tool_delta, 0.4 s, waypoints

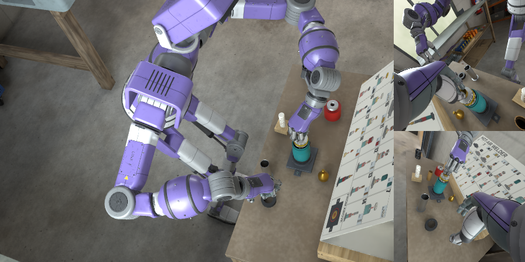R -116 1343 608, 1 100 -1, 92 0 40, 58, tips 15 10 124, 24 84 126, 6 83 125, -10 40 66. L 20 1356 813, -2 100 -3, 75 3 66, 5, tips 16 -36 124, 24 -57 126, 6 -56 124, -10 -40 66. Base. Camera 1527, -20 82 53, 97 23 0

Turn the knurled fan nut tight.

R499500501500500500500t500500500i500500500m500500500r500500499 L500501510500503584503t499500500i500501500m501495503r500500500 B500500500
